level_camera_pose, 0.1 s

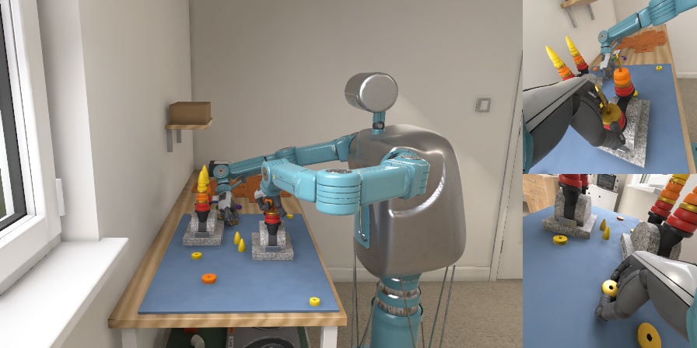R -97 567 1525, 41 91 -12, -30 0 -96, 21, tips 17 22 106, 17 71 108, 6 44 74. L 43 425 1243, 31 91 29, 68 0 -73, 25, tips 17 -19 107, 16 -74 108, 6 -44 67. Base. Camera 573, 0 23 97, 100 -1 0
R476642631541591488470500404021t500500500i500500500m500500500 L511606561531591529568500427025t500500500i500500500m500500500 B500500500

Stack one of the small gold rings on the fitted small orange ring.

R476642632541591488470500404017t500501500i501495500 L507605558531591529568500427028t498503500i499498500
